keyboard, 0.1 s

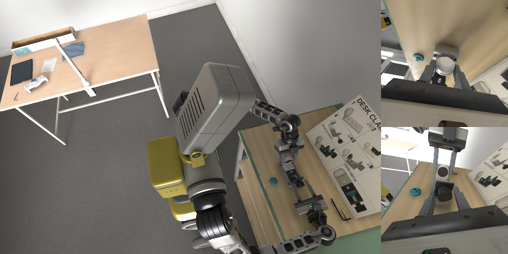R 358 1033 288, -13 24 96, 89 -39 22, 44. L 331 1029 402, 10 91 -41, 97 0 23, 44. Base. Camera 1106, -10 86 51, 99 11 0

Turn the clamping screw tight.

R> i3 l12 L> x10
